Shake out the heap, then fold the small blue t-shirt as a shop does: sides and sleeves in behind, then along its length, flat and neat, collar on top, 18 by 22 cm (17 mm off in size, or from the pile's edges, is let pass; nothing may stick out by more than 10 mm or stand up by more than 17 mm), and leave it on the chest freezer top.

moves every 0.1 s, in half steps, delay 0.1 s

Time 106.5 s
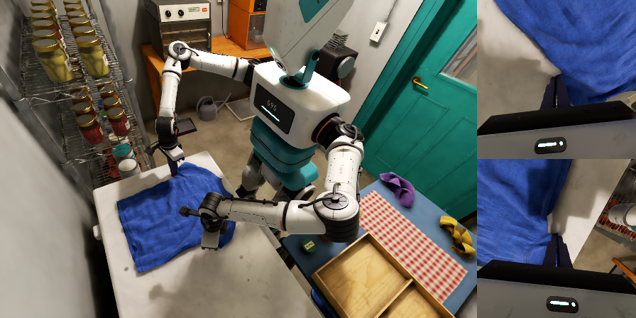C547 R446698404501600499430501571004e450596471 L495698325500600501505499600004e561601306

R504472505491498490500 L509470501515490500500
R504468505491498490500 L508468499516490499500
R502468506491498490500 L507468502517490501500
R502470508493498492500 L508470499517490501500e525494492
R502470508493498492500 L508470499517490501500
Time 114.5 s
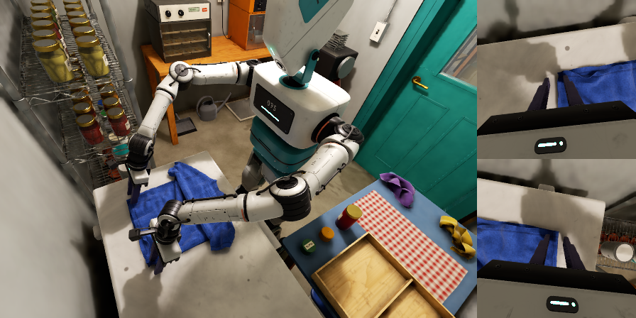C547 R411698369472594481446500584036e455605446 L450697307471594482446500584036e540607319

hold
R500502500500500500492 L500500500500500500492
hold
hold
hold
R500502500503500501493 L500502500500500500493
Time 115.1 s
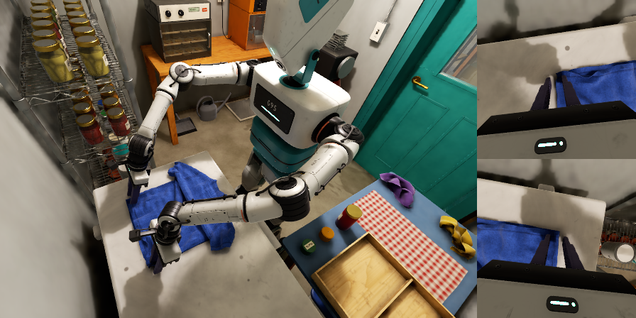C547 R411698368471594481446501584028e455605446 L450698307471594482446500584028e540607319

hold
R498502501500500500500
hold
R500502500500500500490 L502500499499500498493
R500502500500500500490
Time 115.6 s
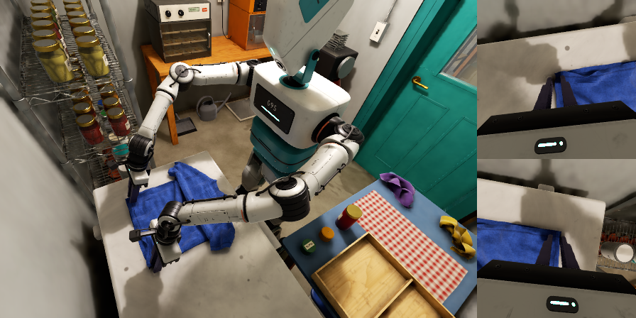C547 R411698368471594481446500584021e455606446 L450698307471594482446500584021e540607319

R500502500500500500503
hold
R500502500500500500494 L497500499500500500493
R500502500500500500494 L497502499500500500493
R500502500500500500493 L500502500500500500495
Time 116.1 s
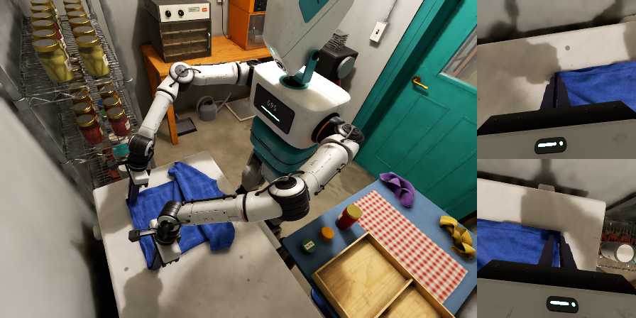C547 R411698368471594481446500584014e455605446 L450698306471594481446500584004e539607319

R498502501502500499495
R498502501
hold
hold
hold
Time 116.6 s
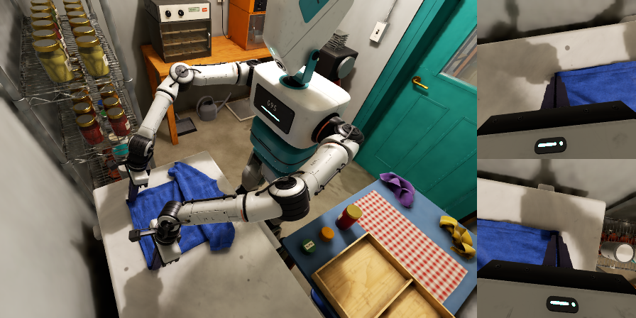C547 R411698368471594482446500584003e455606446 L450698307471594482446500584003e539607319

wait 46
R497496499499500503500 L497496499
R493490498 L494490495499500503500
R484486497497500505500 L487484493497500505500
R479484494496500508500 L482484489496500508500e497490503
R477490493494500508500 L479490486494500508500
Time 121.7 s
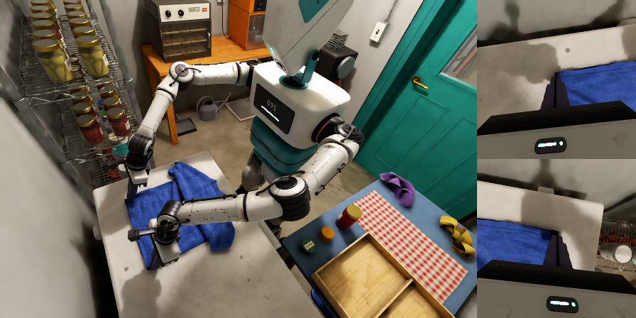C547 R410696368469593481446500584003e455605446 L449696306470593481446500584003e540607319

R472496490494500508500 L477496486494500508500
R471502488496500508500 L475502487496500508500
R473502488495500506500 L474502485496500508500
R473500488497500505500 L476500484495500506500
R473500488497500505500 L476500484495500506500
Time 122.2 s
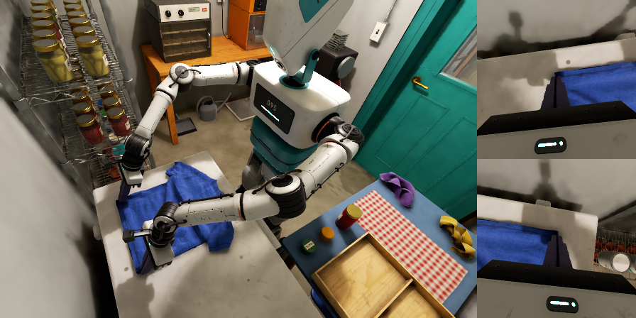C547 R403695365464590476446500584003e455606445 L442695302463590477446500584003e538608321

R474502485497500505500 L474502485497500505500
R476502484497500505500 L476502484497500505500
R481502487497500505500 L480502490
R486500494 L487500492497500503500
R491500499 L494502495
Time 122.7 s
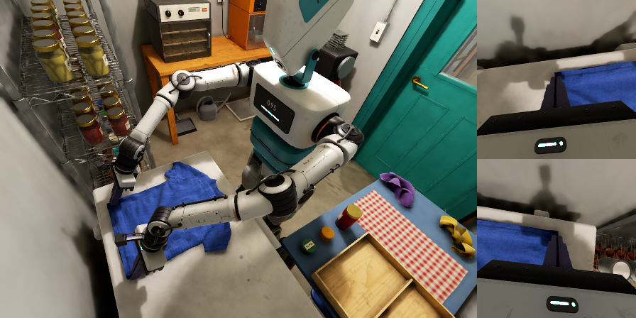C547 R396695361460588474446500584003e457611441 L436695298460588475446500584003e534612325

R497500499
hold
L500498500
hold
hold
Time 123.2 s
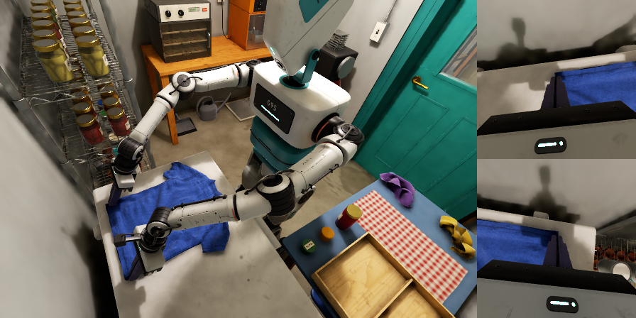C547 R395696361460588474446500584003e457611440 L435695298459587474446500584003e534613325

hold
R498506501
R498510501500500500523
R498508501
hold
hold
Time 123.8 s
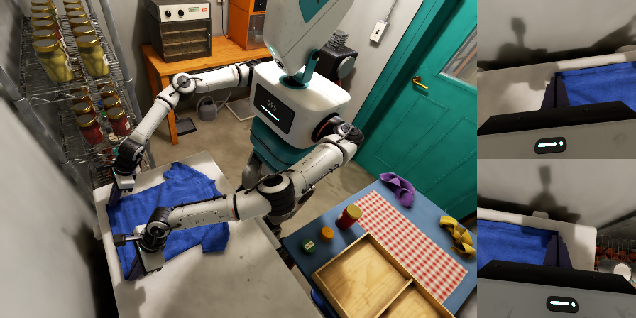C547 R395697361460588474446500584003e457612440 L435695298459587474446500584003e534613325

hold
hold
hold
hold
R503498501500500500503
R508484504 L498500501503500503500
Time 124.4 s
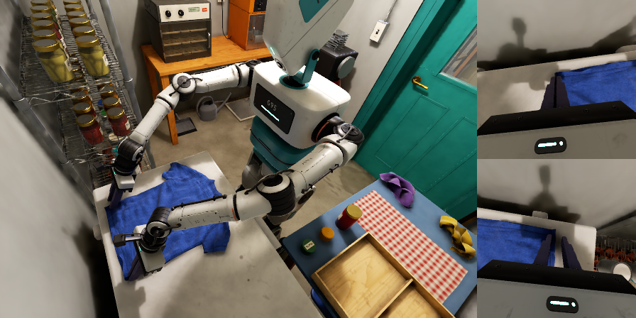C547 R395697361459588474446500584026e457613440 L435695298459587474446500584002e534613325

R511466509501500497505 L498500501508500506500
R521446514503500495500 L500500500511500509500
R533434519506500492505 L502500499512500511500
R543430518505500490500 L502500499512500511500
R551432515505502488505e500442519 L500500500512500511500
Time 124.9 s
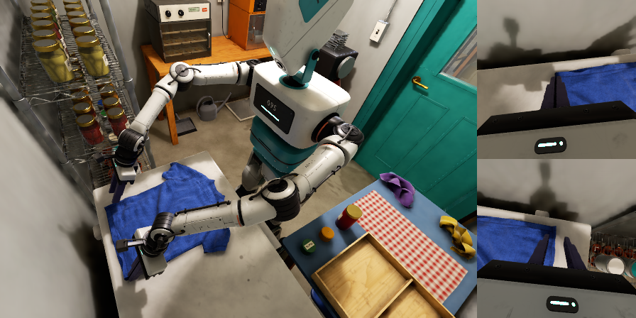C547 R399686364462589476446500584039e455603445 L435695298454586480447491584002e537613322

R556438512506502486500 L498500501511500509500
R561442508506500486504 L500500500511500509500e515500487
R566446502503500484500 L499500498511498509500
R568448497503502484504 L500500500511500507500
R573452492503502484500 L500502500508500506500
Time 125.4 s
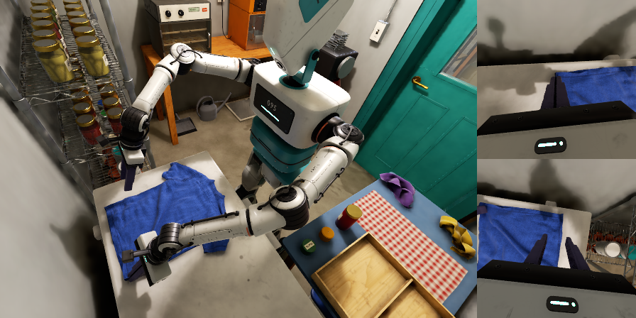C547 R415669367473594480447503585048e456590451 L435695298446583488448477582002e542615317

R576458488503502484503 L499500498506500506500
R577462486501502483500 L500500500506500506500
R579466483501502483500 L501500502508500504500
R580472481501502483500 L500500500507500502500
R581474478501502483504 L500500500505500503500
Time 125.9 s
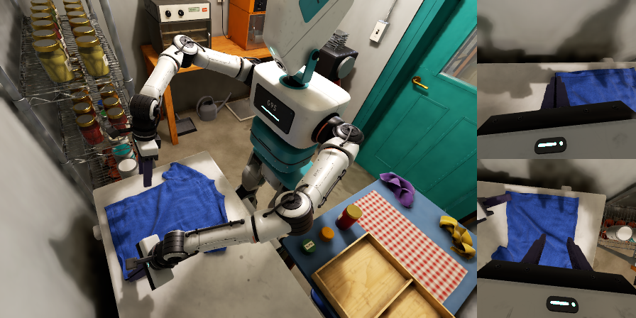C547 R436658364487597482450509586055e459583450 L435695298442581494449469580002e544617315

R581478477500504481500
R581484477501504483500e515490481 L500500500503500501500
R565490481500502485500e512492484 L500500500
R546494485499500490500
R525496492
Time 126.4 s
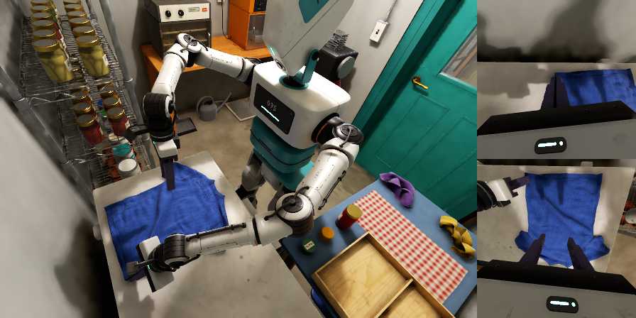C547 R457652358501598482454516587059e462580445 L435695298441581497449466579002e545618315

R508500498499500498500
hold
hold
hold
R510508491499504498500
